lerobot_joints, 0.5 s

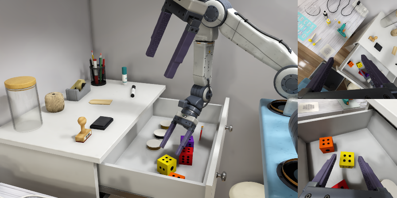R joints 15 49 131 102 45 -1, 650 -109 92, 31 63 -71, 90 -44 0, 63. L joints 2 -18 110 0 64 -136, 601 195 489, 39 1 -92, 67 -69 27, 80. Torso joints 667. Camera 443 724 622, 31 -88 -37, -95 -33 0
{"right_j1.pos": 14.9, "right_j2.pos": 49.2, "right_j3.pos": 131.3, "right_j4.pos": 101.8, "right_j5.pos": 45.1, "right_j6.pos": -0.9, "right_grip.pos": 78, "left_j1.pos": 1.7, "left_j2.pos": -17.7, "left_j3.pos": 110.5, "left_j4.pos": 0.0, "left_j5.pos": 64.3, "left_j6.pos": -135.6, "left_grip.pos": 100, "t1.pos": 666.6}

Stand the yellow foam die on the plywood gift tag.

{"right_j1.pos": 10.7, "right_j2.pos": 61.0, "right_j3.pos": 124.5, "right_j4.pos": 110.2, "right_j5.pos": 46.7, "right_j6.pos": -7.6, "right_grip.pos": 78, "left_j1.pos": 1.7, "left_j2.pos": -17.7, "left_j3.pos": 110.5, "left_j4.pos": 0.0, "left_j5.pos": 64.2, "left_j6.pos": -135.5, "left_grip.pos": 100, "t1.pos": 666.6}
